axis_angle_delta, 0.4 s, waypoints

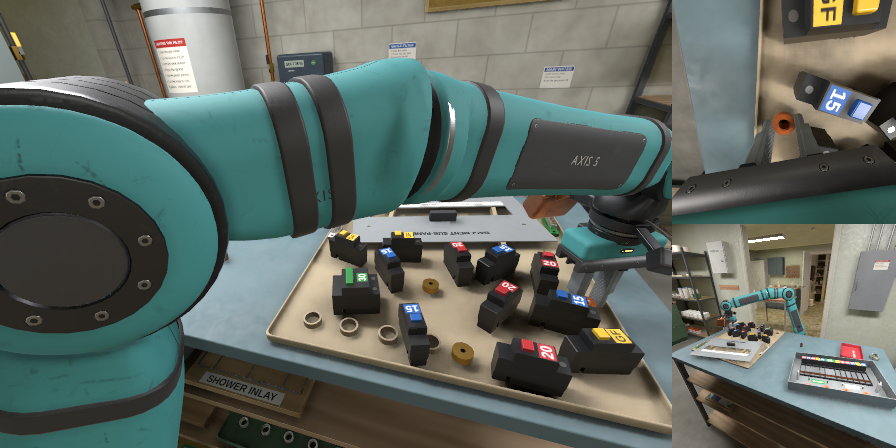R 704 -340 910, -1 0 -100, -68 73 1, 29. Base. Camera 191 -280 1268, 66 57 -49, 63 -78 -6

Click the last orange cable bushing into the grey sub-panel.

position: 0.0 0.0 2.3; rotation: -0.50 -0.86 -0.11 0.1; gripper: 0.0
base: 0.0 0.0 0.0
